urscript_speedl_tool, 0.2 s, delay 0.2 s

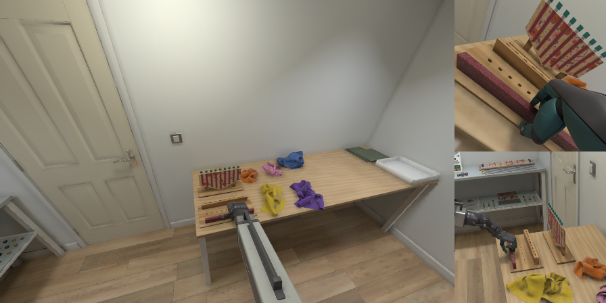R 24 862 628, 1 100 1, -23 0 97, 12, tips 15 26 122, 15 69 123, 6 36 87, -8 31 78, -18 32 70. Base. Camera 1694, 0 51 86, 100 0 0

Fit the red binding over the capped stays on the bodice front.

speedl(in_tool([0.000, 0.000, 0.000, 0.00, 0.00, 0.00]), a=5)
rq_move(240)
set_thumb([0.001, 0.030, 0.000])
set_index([0.000, -0.022, -0.001])
set_middle([0.000, 0.000, 0.000])
set_ring([0.000, 0.000, 0.000])
set_little([0.000, 0.000, 0.000])
set_base([0.000, 0.000, 0.00])
